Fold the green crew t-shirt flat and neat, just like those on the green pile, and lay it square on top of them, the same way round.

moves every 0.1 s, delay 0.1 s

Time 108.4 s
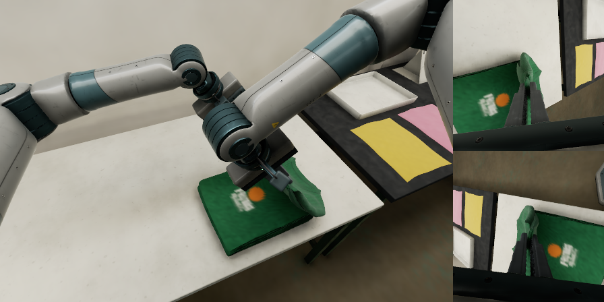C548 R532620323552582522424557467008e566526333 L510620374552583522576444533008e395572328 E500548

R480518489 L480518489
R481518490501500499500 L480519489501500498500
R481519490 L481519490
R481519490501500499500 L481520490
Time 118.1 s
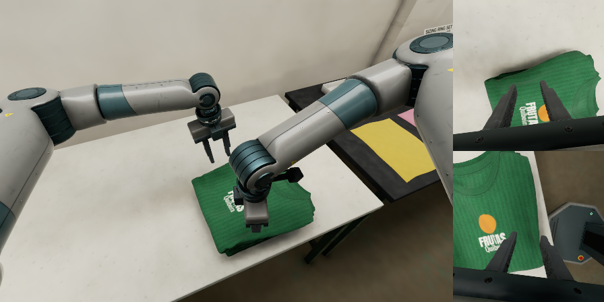C548 R518649314511599506507506400048e586551333 L493648369512599505591487539048e408574333 E500548

R516502506496477500500 L516502504500500502500
R516502506496477500500 L517502503500500502500
R516502506497477500500 L517502503499500502500
R515502506497477500500e516492493 L517502502
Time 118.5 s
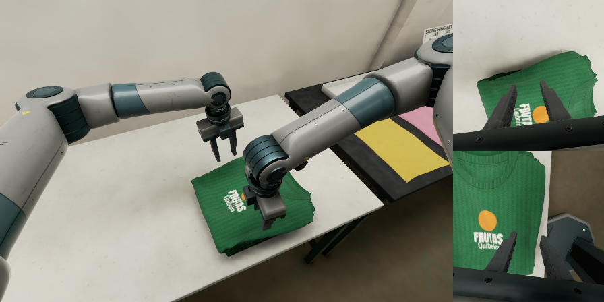C548 R523650316509599504533501406048e593549331 L498649371510599504591489539048e415575334 E500548

R514502506498477500500e517494493 L517502502
R514502506498477500500e516493493 L516502502500500501500
R514501506499477500500 L516501502500500502500
R514501506499476500500 L517502502
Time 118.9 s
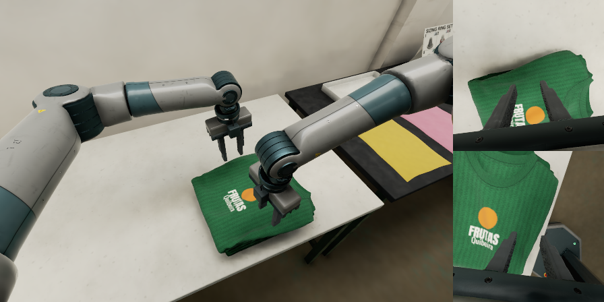C548 R528650318508600504556499417048e598546329 L504650372509600503591491539048e421574335 E500548

R514502506499476501500 L517502501
R513502506499476501500 L517503501500500501500
R514502507499477500500 L516503502500500501500
R513502507499477500500 L517503502
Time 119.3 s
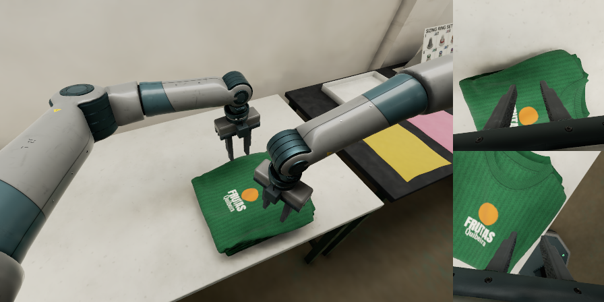C548 R533651320506600505576498435048e604545326 L509651373507600503592493539048e428575336 E500548

R513501507498477500500 L516503502500500501500
R513502506498477501500e512492492 L517503501500500501500
R512502506498477501500e513493492 L517503501500500502500
R512502507499477501500 L516503501
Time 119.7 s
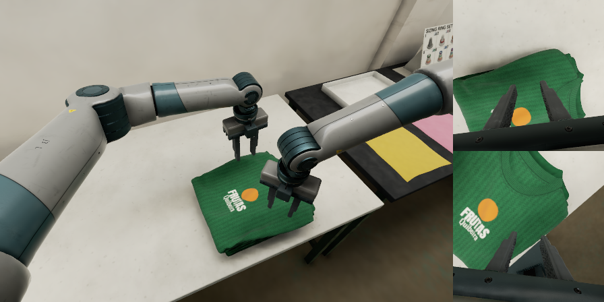C548 R537652323504600504590498457048e608543323 L515652374506600502592494539048e435576336 E500548

R512502508499476500500 L516503501500500501500
R512502509499476500500e514504492 L516503502500500501500
R512502509499477500500e518512490 L517503502
R512503509499477501500 L516503502500500501500
